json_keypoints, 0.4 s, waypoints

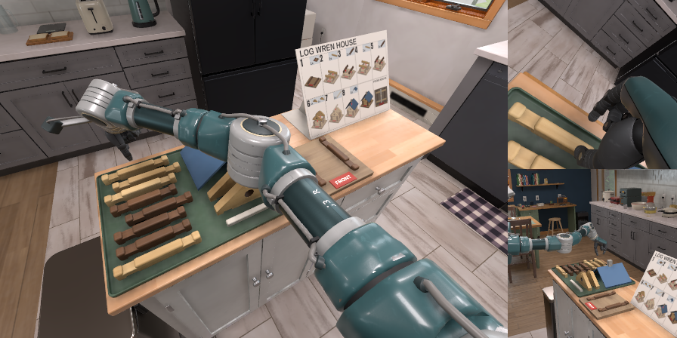R 701 164 1013, -1 0 -100, 98 19 -1, 21, tips 15 22 124, 15 71 125, 6 44 74, -10 41 66, -21 39 60. Base. Head -18 46. Camera 132 -24 1449, 65 -21 -73, -31 -95 0
{"arm": {"points": [701.7, 164.7, 1133.0, 680.6, 160.4, 1013.2, 720.5, 168.3, 1012.8], "thumb": [15.3, 22.0, 124.3], "index": [15.2, 71.3, 125.2], "middle": [6.1, 44.0, 74.5], "ring": [-9.8, 40.5, 66.1], "little": [-20.7, 39.3, 59.6]}, "base": [0.0, 0.0, 0.000], "head": [-0.314, 0.809]}

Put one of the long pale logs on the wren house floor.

{"arm": {"points": [707.2, 170.8, 1116.8, 686.9, 167.4, 996.9, 726.8, 175.2, 996.8], "thumb": [15.2, 22.1, 123.8], "index": [15.0, 71.5, 125.2], "middle": [6.0, 43.1, 74.0], "ring": [-9.9, 40.2, 65.6], "little": [-21.1, 39.5, 59.9]}, "base": [-0.2, 0.1, 0.000], "head": [-0.315, 0.809]}
